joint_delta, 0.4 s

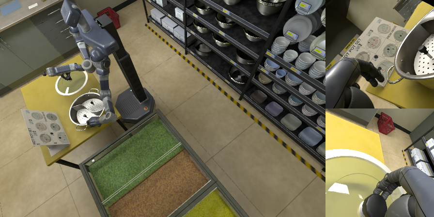R joints -66 71 85 90 -108 -98 94, 404 -182 965, 0 -1 -100, -51 -86 0, 36, tips 16 19 125, 24 70 125, 6 70 126, -10 43 56, -22 41 51. L joints 26 28 50 84 47 -115 -99, 420 418 919, 46 -18 -87, -62 63 -46, 56, tips 14 -12 124, 24 -82 125, 6 -82 125, -10 -40 66, -21 -39 59. Torso joints 619. Base. Camera 159 1300 2163, -18 -45 -88, -80 59 -13

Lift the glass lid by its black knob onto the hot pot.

R386498485479506512471485t504546481i497477492m500479491r500500500l500500500 L499499501501500500500500t500499500i499500500m500500500r500500500l500500500 B500500500
